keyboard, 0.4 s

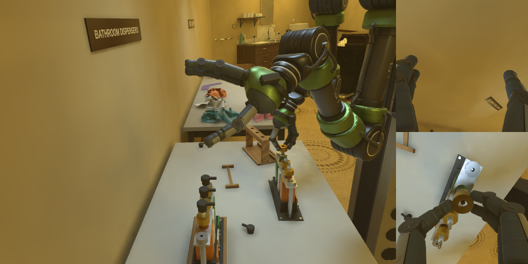R 293 455 945, 2 100 4, 91 -3 41, 24, tips 0 -21 144, 12 20 147, -12 19 146. L -1 132 472, -98 8 -19, 19 73 -66, 126, tips 0 75 145, 12 -74 147, -12 -74 147. Base. Camera 653, -2 37 93, 100 7 0

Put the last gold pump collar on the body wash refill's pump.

R> f10 s1 x15
